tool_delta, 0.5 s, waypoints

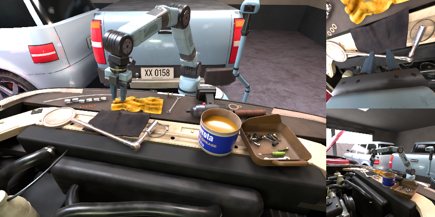R -194 407 651, -14 99 -2, 95 13 -29, 32. Camera 562, -1 59 81, 100 1 0

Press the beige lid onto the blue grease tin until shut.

R499311561508498458500
